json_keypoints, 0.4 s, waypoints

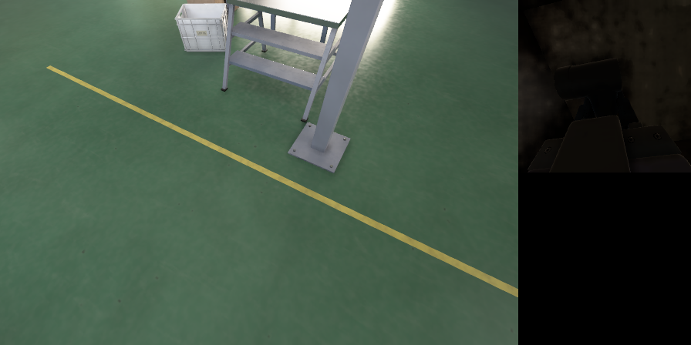R 522 -18 404, 0 0 -100, 81 -58 0, 41. Base. Camera 4478 208 1442, -53 2 -85, 7 100 -3
{"arm": {"points": [522.6, -17.8, 523.5, 497.3, -0.1, 403.6, 546.9, -35.7, 403.4]}, "base": [0.0, 0.0, 0.000]}

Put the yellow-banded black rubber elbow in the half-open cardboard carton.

{"arm": {"points": [520.9, -18.7, 523.2, 487.0, 5.3, 403.3, 553.6, -42.6, 403.0]}}
